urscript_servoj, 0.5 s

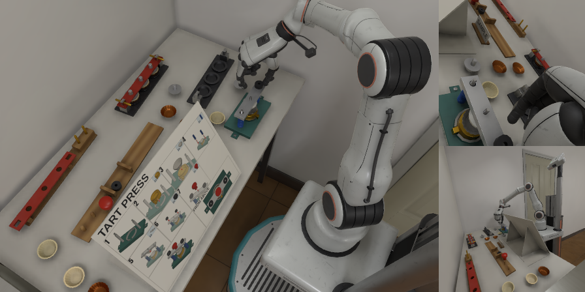R joints 47 13 104 18 80 -129, 488 -261 114, 0 -1 -100, 74 67 -1, 32, tips 17 27 177, 22 99 178, 9 62 105, -14 57 94, -30 55 84. Torso joints 455. Base. Camera 151 467 973, 29 -45 -84, -83 -56 2
servoj([0.8147, 0.2282, 1.8216, 0.3070, 1.3924, -2.2588])
rq_move(195)
set_thumb([0.017, 0.027, 0.177])
set_index([0.022, 0.099, 0.178])
set_middle([0.009, 0.062, 0.105])
set_ring([-0.014, 0.057, 0.094])
set_little([-0.030, 0.055, 0.084])
set_torso([0.455])
set_base([0.000, 0.000, 0.0000])

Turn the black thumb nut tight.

servoj([0.9003, 0.2078, 1.8515, 0.2783, 1.4496, -2.3467])
rq_move(209)
set_thumb([0.021, 0.035, 0.177])
set_index([0.022, 0.098, 0.178])
set_base([0.000, 0.000, 0.0008])
